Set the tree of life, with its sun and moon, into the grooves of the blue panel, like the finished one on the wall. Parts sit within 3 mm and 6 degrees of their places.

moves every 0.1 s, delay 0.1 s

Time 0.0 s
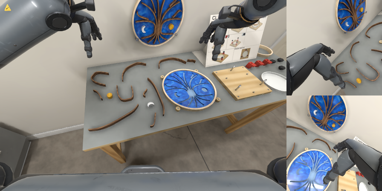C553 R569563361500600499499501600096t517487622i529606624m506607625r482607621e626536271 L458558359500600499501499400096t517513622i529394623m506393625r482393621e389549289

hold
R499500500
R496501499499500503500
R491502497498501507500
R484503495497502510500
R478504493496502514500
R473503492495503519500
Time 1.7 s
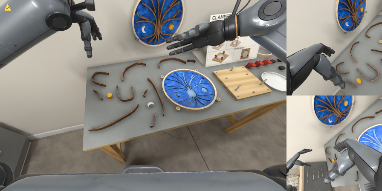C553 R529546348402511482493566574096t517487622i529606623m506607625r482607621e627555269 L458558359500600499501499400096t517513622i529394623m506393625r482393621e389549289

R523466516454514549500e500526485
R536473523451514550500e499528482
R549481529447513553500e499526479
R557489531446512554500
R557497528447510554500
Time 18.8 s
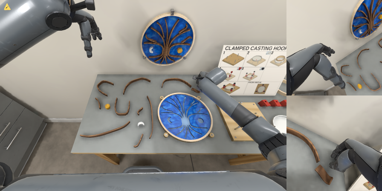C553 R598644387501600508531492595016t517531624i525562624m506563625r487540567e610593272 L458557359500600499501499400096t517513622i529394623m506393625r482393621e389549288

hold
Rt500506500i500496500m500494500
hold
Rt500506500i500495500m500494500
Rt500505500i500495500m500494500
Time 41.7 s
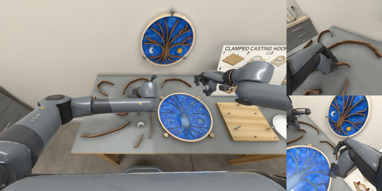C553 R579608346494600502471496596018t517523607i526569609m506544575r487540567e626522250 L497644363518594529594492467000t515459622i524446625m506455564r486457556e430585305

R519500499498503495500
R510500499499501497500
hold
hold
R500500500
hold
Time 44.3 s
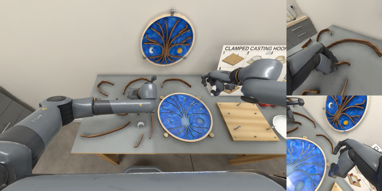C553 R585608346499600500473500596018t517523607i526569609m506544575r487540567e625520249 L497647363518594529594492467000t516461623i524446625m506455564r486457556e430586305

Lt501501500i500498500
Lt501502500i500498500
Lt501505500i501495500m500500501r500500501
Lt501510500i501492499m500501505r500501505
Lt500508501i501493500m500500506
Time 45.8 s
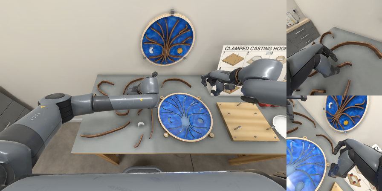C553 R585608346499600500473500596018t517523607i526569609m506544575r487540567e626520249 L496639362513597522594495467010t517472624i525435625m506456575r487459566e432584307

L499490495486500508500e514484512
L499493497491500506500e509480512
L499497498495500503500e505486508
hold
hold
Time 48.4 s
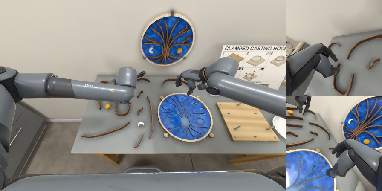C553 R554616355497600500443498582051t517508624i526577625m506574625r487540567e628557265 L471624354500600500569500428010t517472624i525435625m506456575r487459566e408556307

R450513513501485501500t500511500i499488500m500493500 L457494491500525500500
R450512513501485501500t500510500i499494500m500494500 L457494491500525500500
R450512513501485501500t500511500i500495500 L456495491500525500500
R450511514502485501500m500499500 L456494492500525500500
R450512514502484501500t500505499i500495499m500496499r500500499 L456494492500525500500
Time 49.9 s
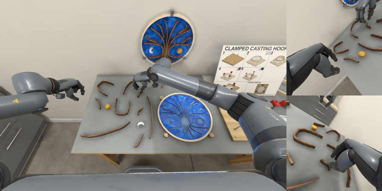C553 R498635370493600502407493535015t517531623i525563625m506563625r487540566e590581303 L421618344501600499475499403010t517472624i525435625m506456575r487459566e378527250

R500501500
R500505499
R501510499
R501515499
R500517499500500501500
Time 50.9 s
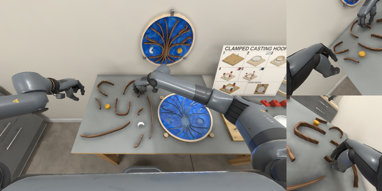C553 R498645370492600502407492535015t517531623i525563625m506563625r487540566e588585302 L421618344501600499475499403010t517472624i525435625m506456575r487459566e378527250

R501500500
hold
R500500500
Rt500504500i500495500m500496500
Ri499494500m500495500
R500500500t500504500i499494500m500495500
Rt500504500i499494500m500495500
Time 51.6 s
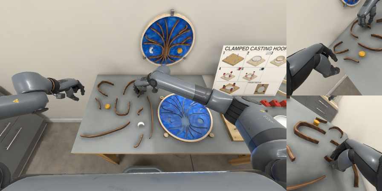C553 R498645370492600502407492535008t517534623i524558625m506559625r487540566e588585302 L421619344501600499475499403010t517472624i525435625m506456575r487459566e378527250

Rt500504500i499494500m500495500
Rt500502500m500495500
Rt501508497i500494497m500497498
Rt502519492i499490495m500493495r500500498
Rt504530487i499485493m500489493r500500497
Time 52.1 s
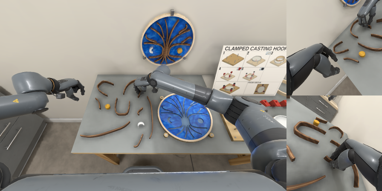C553 R498645370492600502407492535001t517537623i524554625m506554624r487540566e588585302 L421618344501600499475499403010t517472624i525435625m506456575r487459566e378527250

Rt504528487m500488493
Ri499484493r500500497
Rr500500497
hold
Ri499483492r500500497
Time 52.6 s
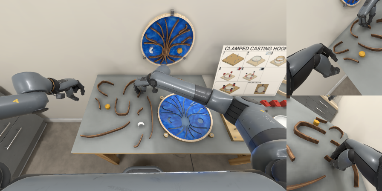C553 R498645370492600502407492535000t516539623i524554625m506554624r487540561e588585302 L421618344501600499475499403010t517472624i525435625m506456575r487459566e378527250

hold
R500498500
R500494500r500501498
R500489500
R500485500
R504481498r500501499
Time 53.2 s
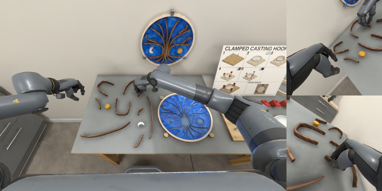C553 R498642370492600502407492535000t516539623i524554625m506554624r487541558e589584302 L421619344501600499475499403010t517472624i525435625m506456575r487459566e378527250

R514478494500502500500
R528480490500504500500
R543487485500505500500
R553494482500507500500
R557498481499508501500e543485465
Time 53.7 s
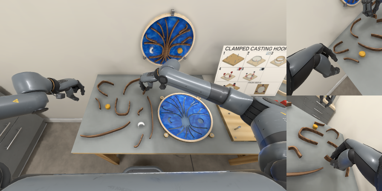C553 R510632366493600503409492540000t516539623i524554625m506554624r487542557e601580296 L421619344501600499475499403010t517472624i525435625m506456575r487459566e378527250

R557501480499508501500
R557501480500507500500
R557501481500507500500
R557501481499508500500
R557500480499508500500
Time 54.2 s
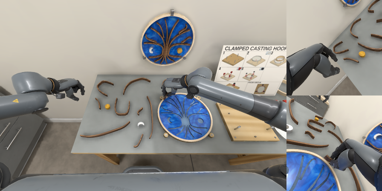C553 R541632355492600505416491553000t516539623i524554625m506554624r487542557e622569274 L421618344501600499475499403010t517472624i525435625m506456575r487459566e378527250

R556500480500507501500
R556501481500507501500
R557501481499508500500
R553504482499508500500
R545510485500506500500
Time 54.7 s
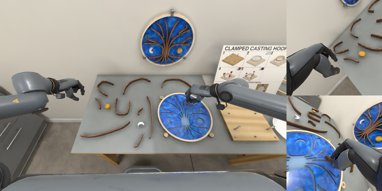C553 R572632344492600505425490565000t516539623i524554625m506554624r487542557e631547256 L421618344501600499475499403010t517472624i525435625m506456575r487459566e378527250

R534514489500504500500
R519515494
R508513498499501500500
R502507499
hold
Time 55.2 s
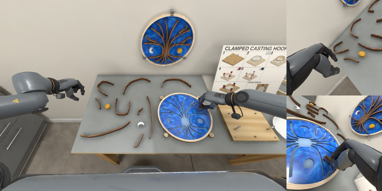C553 R588639339492599506430490571000t516539623i524554625m506554624r487542557e631542251 L421618344501600499475499403010t517472624i525435625m506456575r487459566e378527250

hold
hold
R499501500
R499503501
R499504501
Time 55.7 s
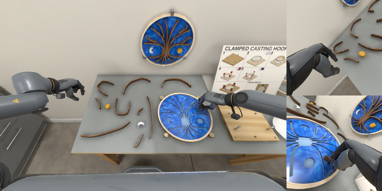C553 R588640339492599506430490571000t516539623i524554625m506554624r487542557e631543252 L421618344501600499475499403010t517472624i525435625m506456575r487459566e378527250

R500505500
R500505499
R500505499
R500505500
R500505500t506526488i499482492m500488494r500501500
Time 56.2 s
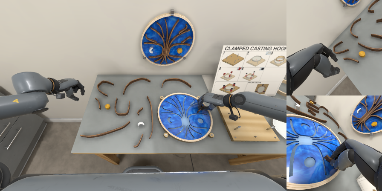C553 R588642339492599506430490571000t516539623i524554625m506554624r487542557e631545252 L421618344501600499475499403010t517472624i525435625m506456575r487459566e378527250

R500500500
hold
hold
hold
R500500499
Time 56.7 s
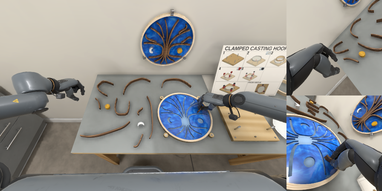C553 R588642339492599506430490571000t517538623i524554625m506554624r486543557e631545252 L421618344501600499475499403010t517472624i525435625m506456575r487459566e378527250

hold
hold
hold
R499500499501500499500
R499500498502500499500
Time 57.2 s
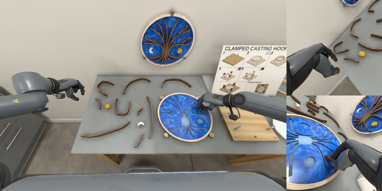C553 R588642339492600506430490571000t517538623i524554625m506554624r486543557e631545252 L421618344501600499475499403010t517472624i525435625m506456575r487459566e378527250

hold
R500502499501500500500
R500503499
R499503499
R499504499
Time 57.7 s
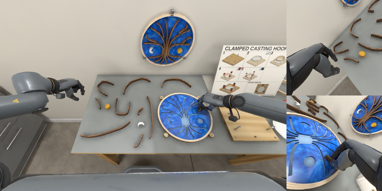C553 R588642339493599508430489570000t517538623i524554625m506554624r486543557e631544252 L421618344501600499475499403010t517472624i525435625m506456575r487459566e378527250

R500500500
R500500499
hold
hold
hold
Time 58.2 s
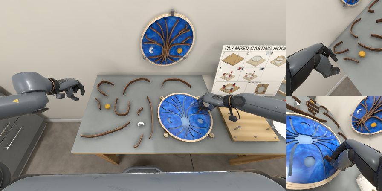C553 R588642339493599508430489570000t517538623i524554625m506554624r486543557e631544251 L421618344501600499475499403010t517472624i525435625m506456575r487459566e378527250

hold
hold
R499500499500500499500
R499500499501501499500
R500501499501501499500
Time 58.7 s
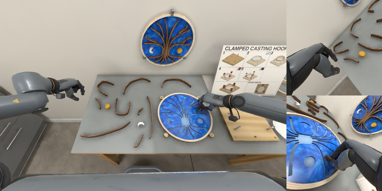C553 R588642339493599508430489570000t517538623i524554625m506554624r486543557e631544251 L421618344501600499475499403010t517472624i525435625m506456575r487459566e378527250

hold
R500502499
R500504499
R500505499
R500500500
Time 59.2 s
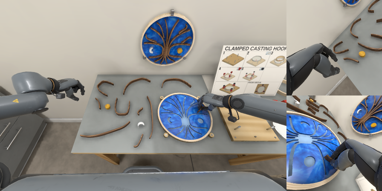C553 R588643339494599509430489571000t517538623i524554625m506554624r486543557e631544252 L421618344501600499475499403010t517472624i525435625m506456575r487459566e378527250

hold
R500500500
hold
hold
hold
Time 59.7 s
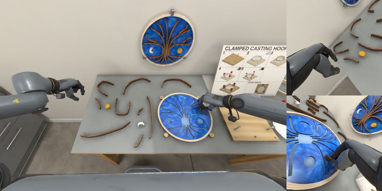C553 R588642339494599509430489571000t517538623i524554625m506554624r486543557e631544251 L421618344501600499475499403010t517472624i525435625m506456575r487459566e378527250

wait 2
R501501500
R500501500500499500500
R499500500500497499500
R499501500500497499500
R499501499500498500500
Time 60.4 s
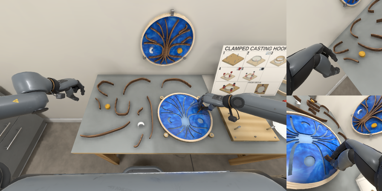C553 R588642339494599509429490569000t517538623i524554625m506554624r486543557e631544252 L421618344501600499475499403010t517472624i525435625m506456575r487459566e378527250

R500500498
R500501498
R500501498500501500500
R501501498500502500500
R502501499500503500500
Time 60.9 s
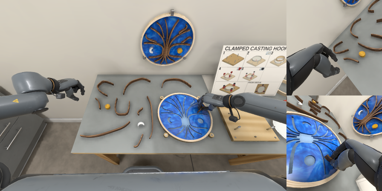C553 R588642339494599509428489569000t517538623i524554625m506554624r486543557e631544251 L421618344501600499475499403010t517472624i525435625m506456575r487459566e378527250

R502501500500504500500
R501501500500504500500
R500500501500504500500
R500500501500503500500
R499500500
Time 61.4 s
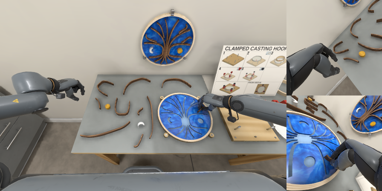C553 R588643339494599509433489574000t517538623i524554625m506554624r486543557e631543251 L421618344501600499475499403010t517472624i525435625m506456575r487459566e378527250

R499501500500499500500
R500501500500496500500
hold
R500501500
R500501499500499500500
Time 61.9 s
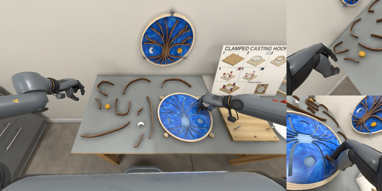C553 R588643339494599509431489571000t517538623i524554625m506554624r486543557e631544252 L421618344501600499475499403010t517472624i525435625m506456575r487459566e378527250

hold
hold
Rt504523490i499484493m500489494
Rt502511496i499492497m500495497
Rt500499500i500501500m500501500
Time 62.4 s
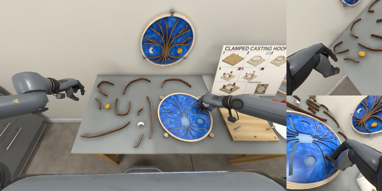C553 R588643339494599509430489571000t517538623i524554625m506554624r486543557e631544252 L421618344501600499475499403010t517472624i525435625m506456575r487459566e378527250

hold
R500500500t500499500i500502500m500502500
Rt500498500i500502500m500502500
Rt500496500i500503500m500504500
Rt500493500i501507499m500506500r500498504
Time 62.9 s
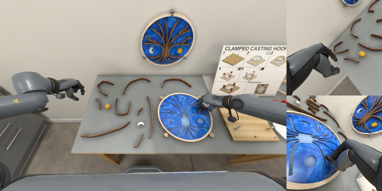C553 R588643339494599509430489571005t517536623i524557625m506557624r486543557e631544252 L421618344501600499475499403010t517472624i525435625m506456575r487459566e378527250

Rt500492500i501506499r500499505
Rt500493501i500504500r500499505
Rt500495501i500501500r500499505
Rt500496501r500499505
hold
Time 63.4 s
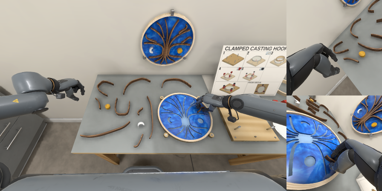C553 R588643339494599509430489571018t517528623i525563624m506563624r487541565e631544252 L421618344501600499475499403010t517472624i525435625m506456575r487459566e378527250

hold
R501500500t500498501
R502500499
hold
R501498500t500499500
R500495500
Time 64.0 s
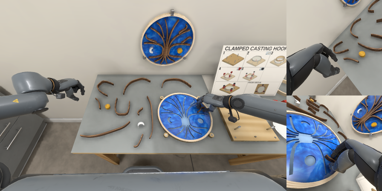C553 R588643339494599509430490571018t517528624i525563624m506563624r487541566e631544252 L421618344501600499475499403010t517472624i525435625m506456575r487459566e378527250

R500491501t500502500
R500488500t500504500
R499488500
R499490500
R500493500
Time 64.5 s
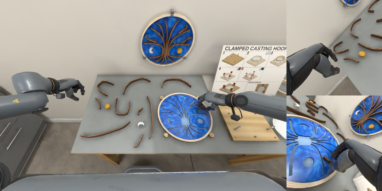C553 R588638339494599509430489571016t517531624i525563624m506563624r487541566e631539251 L421618344501600499475499403010t517472624i525435625m506456575r487459566e378527250

hold
hold
hold
Lt500502500i500497501m500500502
Lt500512502i501485503m500498516
Lt500527501i503473502m500483536
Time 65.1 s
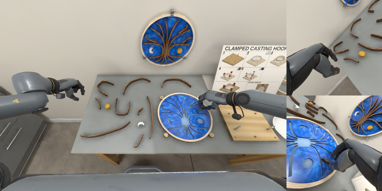C553 R588637339494599509430489571015t517531624i525563624m506563624r487541566e630538251 L421618344501600499475499403013t517473624i525433625m506456576r487459566e378527250

Lt500531499i503470499m500452545
Lt500528496i503475496m500442531
Li502485496m500460511
Lt500509498m500479501
Lm500491500
